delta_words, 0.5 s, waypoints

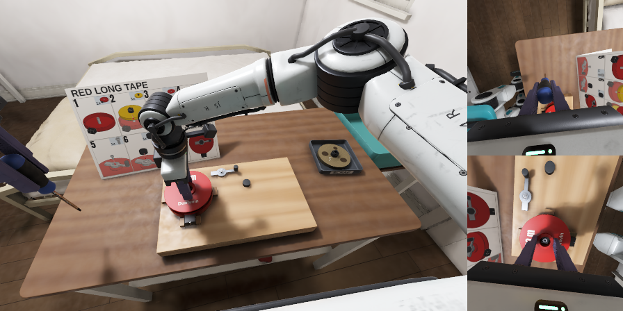R -131 474 279, 0 100 0, 16 0 -99, 43. L -378 302 199, 0 100 0, -19 0 98, 29. Base. Head -8 50. Camera 1347, 0 77 64, 100 0 0

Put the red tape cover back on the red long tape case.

R down 8 tipaway 0 close 10 L right 0 tipaway 0 close 8 B500500500 E501500
